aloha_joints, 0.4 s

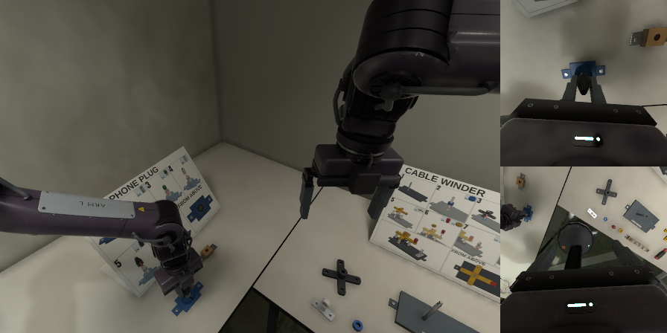R joints 146 35 -117 111 -84 45 157, 416 -154 1218, 0 0 -100, 0 -100 0, 110. L joints 101 32 -133 100 -53 3 -162, 457 184 857, 0 1 -100, 68 -73 -1, 23. Torso joints 780. Base. Camera 143 0 1508, 81 0 -58, 0 -100 0
[1.754, 0.566, -2.313, 1.744, -0.918, 0.044, -2.828, 0.21, 2.556, 0.605, -2.037, 1.930, -1.463, 0.778, 2.745, 1.00, 0.780, 0.000, 0.000, 0.000]

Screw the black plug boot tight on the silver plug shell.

[1.752, 0.564, -2.312, 1.743, -0.917, 0.044, -2.827, 0.35, 2.556, 0.605, -2.037, 1.930, -1.463, 0.778, 2.746, 1.00, 0.780, 0.000, 0.000, 0.000]
